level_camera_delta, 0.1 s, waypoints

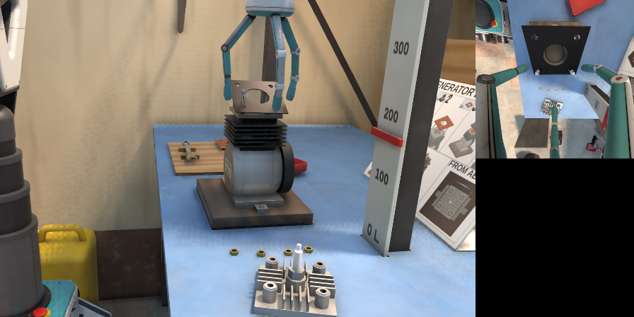R 56 121 805, 1 100 0, 96 -1 -29, 127, tips 0 -70 200, 60 35 200, -61 35 200. Camera 1121, 1 29 96, 100 -5 0

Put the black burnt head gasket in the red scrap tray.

R500501498500500499501t500501500i500500500m500500500
